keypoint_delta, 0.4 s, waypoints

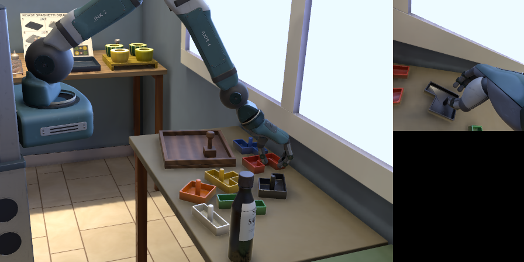R 236 548 1243, 5 98 21, 97 0 -23, 27, tips 15 26 124, 24 68 125, 6 68 125. Base. Camera 647, 1 35 94, 100 -4 0

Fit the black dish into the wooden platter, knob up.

R498508501505500499496500502t500500500i500500499m500500500
